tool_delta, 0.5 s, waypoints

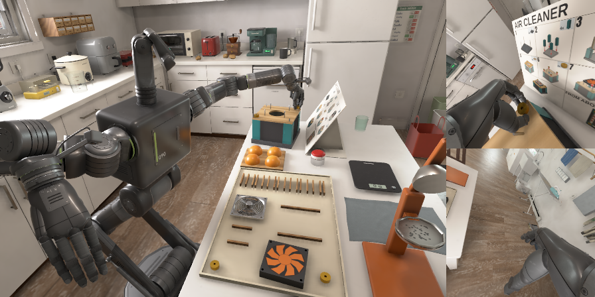R -267 384 351, 0 100 0, 66 0 -75, 96, tips 15 -12 123, 21 106 124, 4 106 125, -13 107 122, -28 104 102. L 377 532 1440, 0 100 0, -63 0 -77, 25, tips 15 -26 124, 24 -66 126, 6 -66 126, -10 -43 56, -22 -42 51. Base. Camera 1452, -3 47 88, 100 6 0

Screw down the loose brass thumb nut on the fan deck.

R500500500 L500500500500500500508t500503500i499496500m500496500r500503508l500502505
